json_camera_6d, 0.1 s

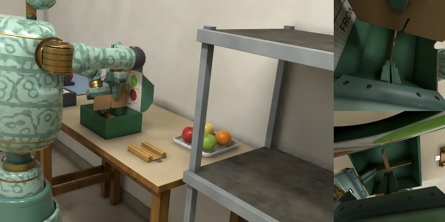R -242 -72 1854, -9 95 29, 63 28 -72, 2. L -310 3 1928, 28 95 -12, -76 14 -63, 2. Base. Camera 1472, 8 -95 -30
{"right": {"position": [-0.242, -0.072, 1.854], "rotation": [0.772, -0.122, 0.623, 0.629, 0.280, -0.725], "gripper": 0.002}, "left": {"position": [-0.310, 0.003, 1.928], "rotation": [0.583, -0.272, -0.766, -0.763, 0.141, -0.631], "gripper": 0.002}, "base": [0.000, 0.000, 0.000]}

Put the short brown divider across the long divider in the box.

{"right": {"position": [-0.235, -0.061, 1.858], "rotation": [0.768, -0.132, 0.627, 0.636, 0.277, -0.720], "gripper": 0.000}, "left": {"position": [-0.310, 0.005, 1.928], "rotation": [0.584, -0.271, -0.765, -0.763, 0.139, -0.632], "gripper": 0.000}, "base": [0.000, 0.000, 0.000]}
